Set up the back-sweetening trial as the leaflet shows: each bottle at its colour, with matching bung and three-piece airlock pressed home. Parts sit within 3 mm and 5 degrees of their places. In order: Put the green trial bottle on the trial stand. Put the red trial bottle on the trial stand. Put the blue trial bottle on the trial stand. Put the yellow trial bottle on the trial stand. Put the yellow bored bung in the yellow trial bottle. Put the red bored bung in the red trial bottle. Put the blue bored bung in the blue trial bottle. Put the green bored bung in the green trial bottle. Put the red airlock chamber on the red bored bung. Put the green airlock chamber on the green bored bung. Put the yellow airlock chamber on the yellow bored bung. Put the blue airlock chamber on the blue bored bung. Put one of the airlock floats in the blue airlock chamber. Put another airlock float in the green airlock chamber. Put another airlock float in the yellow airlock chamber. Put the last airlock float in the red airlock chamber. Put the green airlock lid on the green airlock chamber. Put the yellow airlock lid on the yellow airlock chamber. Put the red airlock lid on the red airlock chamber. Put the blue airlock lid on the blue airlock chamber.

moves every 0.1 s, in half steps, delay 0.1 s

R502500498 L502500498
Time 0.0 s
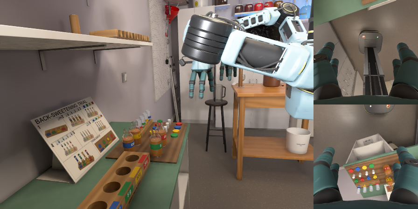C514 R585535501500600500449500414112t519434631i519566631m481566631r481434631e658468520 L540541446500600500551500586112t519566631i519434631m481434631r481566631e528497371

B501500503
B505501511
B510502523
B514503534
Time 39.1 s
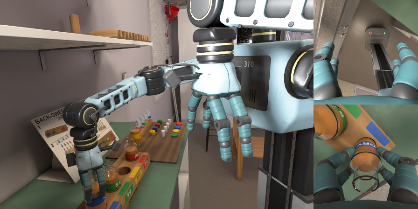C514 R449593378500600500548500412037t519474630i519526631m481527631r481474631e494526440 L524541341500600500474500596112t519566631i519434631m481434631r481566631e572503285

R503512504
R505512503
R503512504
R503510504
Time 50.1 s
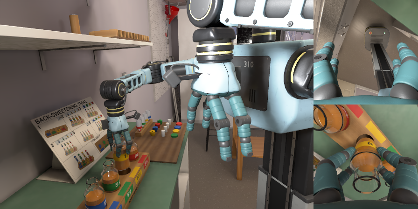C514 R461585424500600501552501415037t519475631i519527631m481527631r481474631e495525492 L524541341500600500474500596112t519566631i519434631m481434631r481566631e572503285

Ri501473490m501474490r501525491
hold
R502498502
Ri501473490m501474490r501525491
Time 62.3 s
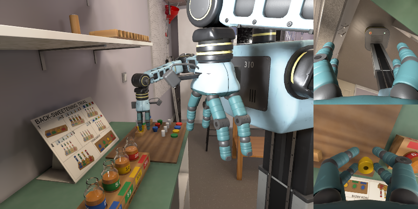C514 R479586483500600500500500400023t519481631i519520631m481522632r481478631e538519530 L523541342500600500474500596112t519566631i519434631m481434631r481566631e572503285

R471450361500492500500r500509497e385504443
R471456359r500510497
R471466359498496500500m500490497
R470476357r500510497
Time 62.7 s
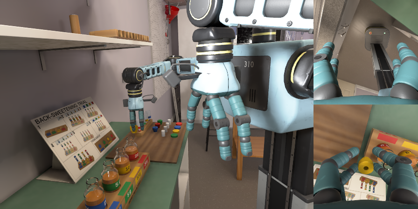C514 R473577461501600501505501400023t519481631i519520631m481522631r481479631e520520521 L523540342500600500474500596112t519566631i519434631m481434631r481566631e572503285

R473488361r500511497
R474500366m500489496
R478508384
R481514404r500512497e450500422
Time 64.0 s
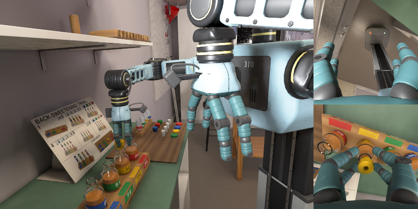C514 R465577424500600500506500400023t519481631i519520631m481522632r481478632e496521494 L524541341500600500474500596112t519566631i519434631m481434631r481566631e572503285

Rm500484495r500515495
hold
Rr500516494
Rm500483494
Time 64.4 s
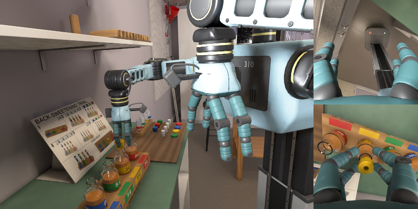C514 R465577424500600500506500400023t519481631i519520631m481522632r481479632e496521495 L524541342500600500474500596112t519566631i519434631m481434631r481566631e572503285

hold
Rm500482494
Rr500517494
R503502504500500502500m500482494
R503506504m500481494
R503510504r500518493
R502510502m500480493
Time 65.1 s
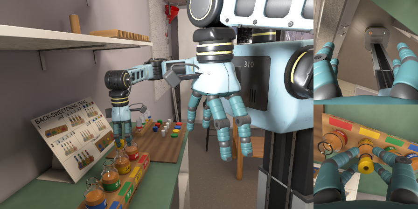C514 R465577425500600500506500400023t519481631i519520631m481522632r481479632e496521495 L524541341500600500474500596112t519566631i519434631m481434631r481566631e572503285

R504510501
R504510501
R502512502m500479493r500519493
R502514500
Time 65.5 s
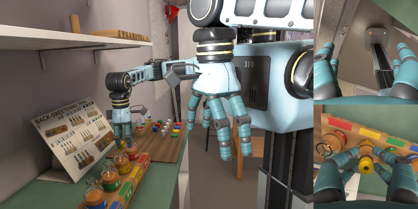C514 R465579425499600500506500400023t519481631i519520631m481522632r481479631e497522495 L524541341500600500474500596112t519566631i519434631m481434631r481566631e572503285

R502512500m500479492
R502512502m500478492r500520493
hold
hold
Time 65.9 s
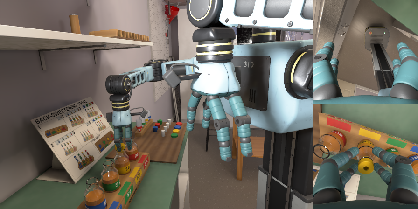C514 R465581425500600500506500400023t519481631i519520631m481522632r481479631e496523495 L523541341500600500474500596112t519566631i519434631m481434631r481566631e572503285

Rm500477491
Rr500521492
hold
Rm500477491
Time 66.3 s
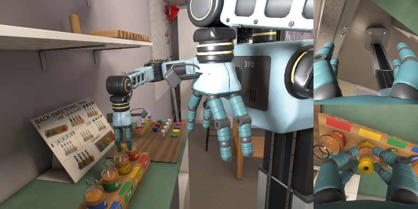C514 R465582425499600500506500400023t519481631i519520631m481521631r481479631e497523495 L524541341500600500474500596112t519566631i519434631m481434631r481566631e572503285

R502502502m500476491r500522492
R502508502
R502512502
R502516502m500475490r500523492
R500518502500500500500
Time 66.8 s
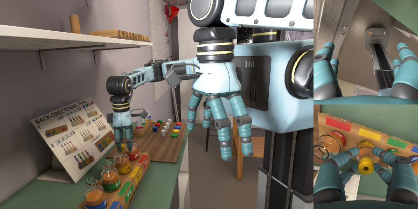C514 R465582425499600500506500400023t519481631i519520631m481521631r481479631e497523495 L524541341500600500474500596112t519566631i519434631m481434631r481566631e572503285

R500516502
R500510502t500487500i500512500m500488494r500510495
R500502502t500478500i500521500m500499497r500499498
R500496502m500503498r500496498
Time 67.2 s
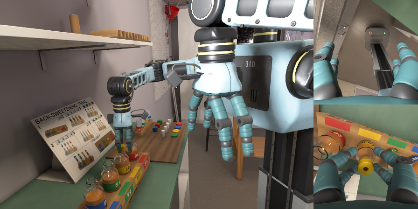C514 R465583425498600500506500400035t519474631i519525631m481521630r481478630e497524495 L524541341500600500474500596112t519566631i519434631m481434631r481566631e572503285

Rm500506500r500493500
Rm500509501r500491500
Rm500512501r500487501
Rm500513501r500488501
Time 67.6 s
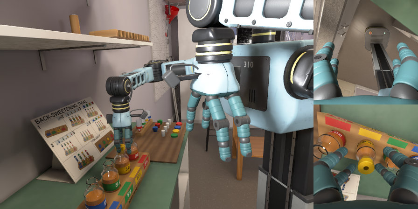C514 R465582425499600500506500400065t519459631i519540631m481528630r481470630e497523495 L523541341500600500474500596112t519566631i519434631m481434631r481566631e572503285

Rm500510501r500491501
Rm500507501
hold
hold
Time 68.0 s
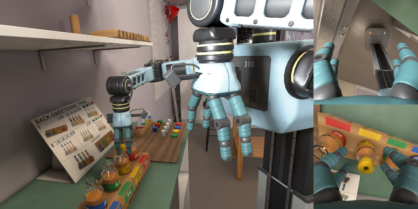C514 R465582425499600500506500400066t519459631i519541631m481540631r481460631e497523495 L524541341500600500474500596112t519566631i519434631m481434631r481566631e572503285

hold
R502484502
R503472506
R507462527
R515464554t500506500i500495500m500495500r500505500
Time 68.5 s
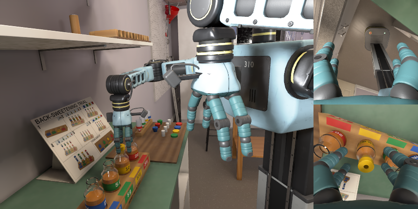C514 R465580425499600500506500400066t519459631i519541631m481541631r481460631e497523495 L524541341500600500474500596112t519566631i519434631m481434631r481566631e572503285

R523468589m500490500
R531476616i500495500m500495500r500505500
R534484634t500505500i500495500m500495500r500505500
R535490640t500505500i500495500m500497500r500505500
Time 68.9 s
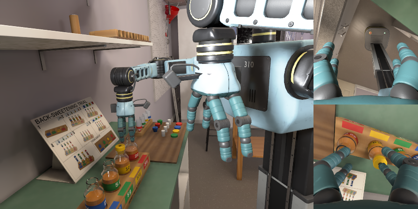C514 R468575436499600499506499400056t519464631i519536631m481534631r481464631e503521506 L524541341500600500474500596112t519566631i519434631m481434631r481566631e572503285

R536496642i500494500m500493499r500506500
R535502640t500513498i500480496m500479495r500520496
R535512640502502498500t500505500i500492499m500492499r500508499
R535520640t500498501i500503501m500505501r500497501
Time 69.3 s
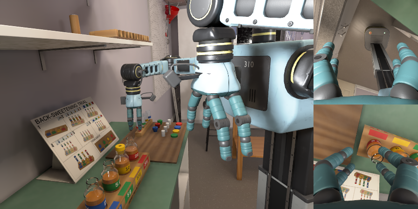C514 R473574459498600499506499400040t519471630i519528631m481526630r481472631e520520521 L524541342500600500474500596112t519566631i519434631m481434631r481566631e572503285

R535532638502504498500i500509502
R534542636502506500500
R534550632502506500500t500498500e595492528
R533552630502506500500r500498500e589494519
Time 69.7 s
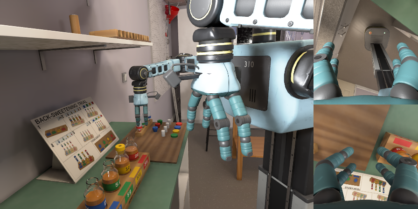C514 R478579482499600499504499400043t519470631i519529631m481530631r481471631e538518530 L524541342500600500474500596112t519566631i519434631m481434631r481566631e572503285

R533550630502506500500
R536546632502506500500
R536540634
R536536636502504500500
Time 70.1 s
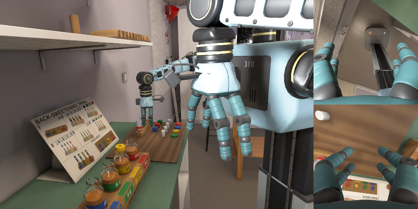C514 R483587503500600499501499400045t519469631i519530631m481531631r481469631e553516533 L524541342500600500474500596112t519566631i519434631m481434631r481566631e572503285

R534534636502504500500e545496500
R534534636e538500499
R534536634
R534538634502502500500
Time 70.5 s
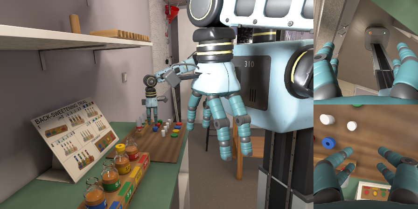C514 R489594525500600499499499400045t519469631i519530631m481531631r481469631e561515533 L524541342500600500474500596112t519566631i519434631m481434631r481566631e572503285

R534540634
R534540632
R532540624e488514502
R530536612
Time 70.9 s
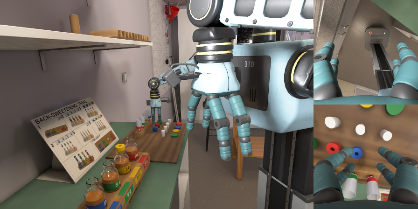C514 R494600547500600498498499400045t519469631i519530631m481531631r481469631e563515533 L523541342500600500474500596112t519566631i519434631m481434631r481566631e572503285

R524532593
R518526572
R511516545
R506506521
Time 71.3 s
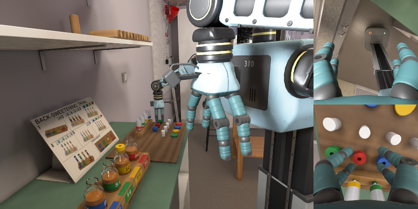C514 R498606564500600499498499400045t519469631i519530631m481531631r481469631e559518533 L523541342500600500474500596112t519566631i519434631m481434631r481566631e572503285

hold
hold
hold
hold
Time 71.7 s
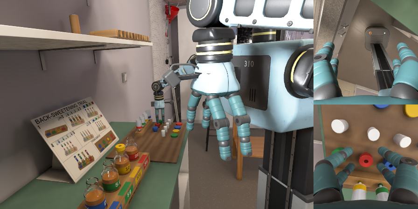C514 R499607567500600499498499400045t519469631i519530631m481531631r481469631e558518533 L524541342500600500474500596112t519566631i519434631m481434631r481566631e572503285

hold
hold
R503498495
hold
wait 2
